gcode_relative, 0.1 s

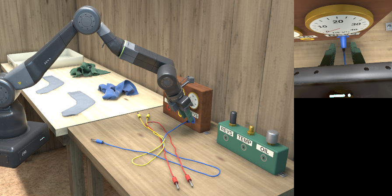R 757 257 926, 34 37 -86, 74 -67 0, 34. Base. Camera 923 -1043 1474, -24 91 -34, 97 26 0

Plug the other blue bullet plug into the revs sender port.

G91 G1 X-8.4 Y-6.8 Z5.7 A0.0 B0.0 C3.8 S34.2
